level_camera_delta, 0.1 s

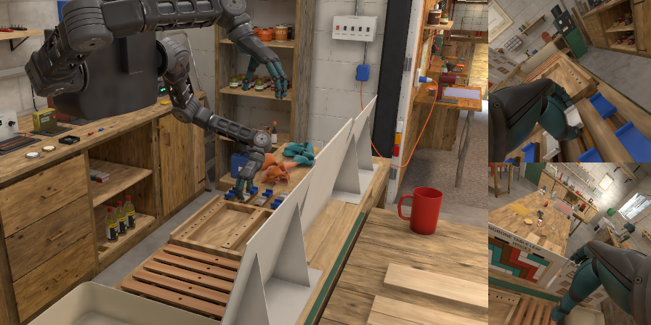R 56 276 1266, 0 100 0, 81 0 -58, 96, tips 15 -12 123, 21 106 124, 4 106 125, -13 107 122. L 13 808 1775, -5 100 -9, 48 10 87, 42, tips 15 -18 124, 24 -75 125, 6 -75 125, -10 -41 58. Base. Camera 866, 1 35 93, 100 -2 0

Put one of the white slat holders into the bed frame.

R500500500 L500472499500500500485t501480496i499511498m500510497r500499498 B500500500
